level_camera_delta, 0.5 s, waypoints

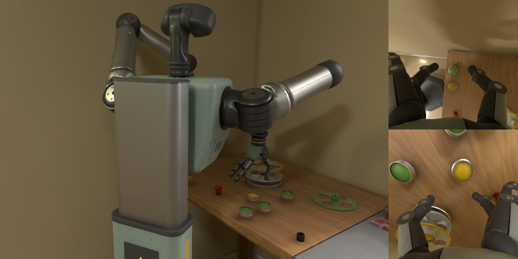R 267 493 1274, 0 100 0, -98 0 -21, 76, tips 0 -47 145, 23 97 134, 0 46 147, -23 102 129. L -108 283 1523, -29 87 40, 81 0 59, 59, tips 0 40 145, 23 -101 131, 0 -38 147, -23 -102 129. Base. Camera 582, 0 22 98, 100 -1 0

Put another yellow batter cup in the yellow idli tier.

R481522455500492501501t500500500i500505495m500500500r500500500 L500500500500500500501t500500501i500497497m500500500r500500500 B500500500
